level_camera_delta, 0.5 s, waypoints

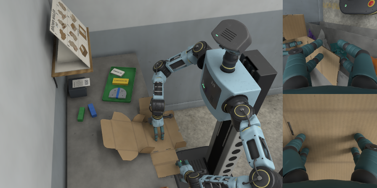R 78 1234 901, 0 100 0, 22 0 -98, 104, tips 19 -60 131, 19 60 131, -19 60 131, -19 -60 131. L 198 1241 661, -16 70 69, 15 71 -69, 30, tips 19 23 131, 19 -23 131, -19 -23 131, -19 23 131. Base. Camera 1249, -1 72 70, 100 1 0

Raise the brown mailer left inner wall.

R500504501500500500498t501501500i500500500m500500501r500501500 L480419514500500500501t500501500i500500500m500501500r500500500 B500500500
